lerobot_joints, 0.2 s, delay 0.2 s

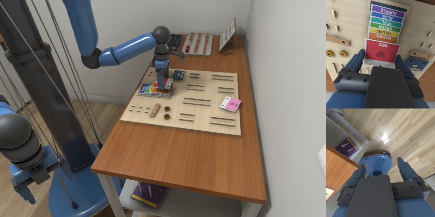R joints -7 9 105 0 -114 7, 474 -166 90, 0 0 -100, 0 -100 0, 94. L joints 50 -9 121 0 -112 166, 268 437 72, 0 0 -100, -58 81 0, 89. Torso joints 730. Base. Camera 940 -117 626, -60 48 -64, 66 75 -5
{"right_j1.pos": -7.2, "right_j2.pos": 8.7, "right_j3.pos": 104.8, "right_j4.pos": 0.0, "right_j5.pos": -113.5, "right_j6.pos": 7.2, "right_grip.pos": 100, "left_j1.pos": 49.8, "left_j2.pos": -8.7, "left_j3.pos": 120.9, "left_j4.pos": 0.2, "left_j5.pos": -112.2, "left_j6.pos": 166.0, "left_grip.pos": 95, "t1.pos": 729.9, "forward.pos": 0.0, "left.pos": 0.0, "turn_left.pos": 0.0}

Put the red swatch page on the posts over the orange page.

{"right_j1.pos": -7.2, "right_j2.pos": 8.7, "right_j3.pos": 104.8, "right_j4.pos": 0.0, "right_j5.pos": -113.5, "right_j6.pos": 7.2, "right_grip.pos": 100, "left_j1.pos": 49.8, "left_j2.pos": -8.7, "left_j3.pos": 120.5, "left_j4.pos": 0.3, "left_j5.pos": -111.8, "left_j6.pos": 166.0, "left_grip.pos": 91, "t1.pos": 729.9, "forward.pos": 0.0, "left.pos": 0.1, "turn_left.pos": 0.0}
